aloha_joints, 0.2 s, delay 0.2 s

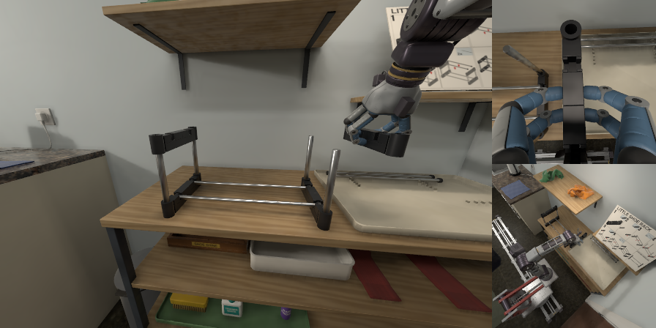R joints 9 -6 94 5 63 80, 793 -60 196, 49 -1 -87, -1 -100 0, 21, tips 18 -19 130, 18 18 130, -18 18 130, -18 -18 130. Torso joints 95. Base. Head 7 18. Camera 327 201 271, 94 11 -31, 12 -99 0
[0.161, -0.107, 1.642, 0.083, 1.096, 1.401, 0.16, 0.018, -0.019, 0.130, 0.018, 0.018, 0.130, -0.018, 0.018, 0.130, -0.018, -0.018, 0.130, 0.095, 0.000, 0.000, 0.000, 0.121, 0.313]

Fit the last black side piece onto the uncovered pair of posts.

[0.003, -0.109, 1.553, 0.000, 1.181, 1.576, 0.05, 0.018, -0.011, 0.126, 0.018, 0.005, 0.123, -0.018, 0.005, 0.123, -0.018, -0.003, 0.123, 0.095, 0.000, 0.000, 0.000, 0.118, 0.313]
